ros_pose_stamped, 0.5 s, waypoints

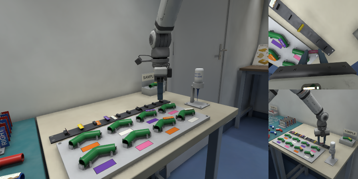R 613 -85 56, 0 0 -100, 86 -51 0, 34. Camera 113 238 235, 89 -37 -25, -39 -92 -4
pose: {position: {x: 0.6125, y: -0.0852, z: 0.0562}, orientation: {x: 0.868, y: 0.496, z: 0.001, w: 0.001}}
gripper: {position: 0.0336}

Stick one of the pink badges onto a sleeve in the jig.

pose: {position: {x: 0.5750, y: -0.0966, z: 0.0555}, orientation: {x: 0.998, y: 0.057, z: 0.000, w: 0.001}}
gripper: {position: 0.0324}
